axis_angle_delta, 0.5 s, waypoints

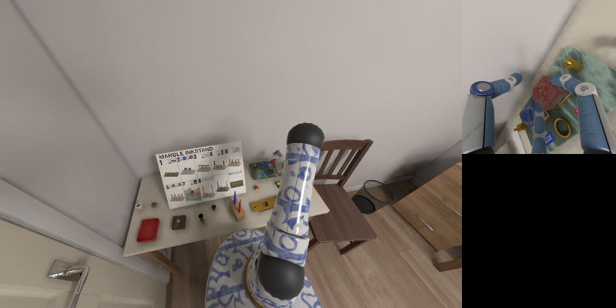R 596 -289 892, 81 -5 -59, -59 3 -81, 53, tips 0 -40 147, 27 15 148, -28 17 149. Base. Camera 20 132 1599, 69 -16 -70, -23 -97 0

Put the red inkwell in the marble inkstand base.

position: 0.0 -0.4 -0.9; rotation: 0.90 -0.21 -0.38 1.9; gripper: 3.8; thumb: 0.0 0.1 0.0; index: -1.3 -0.2 -0.4; middle: 1.3 -0.2 -0.4
base: 0.0 0.0 0.0
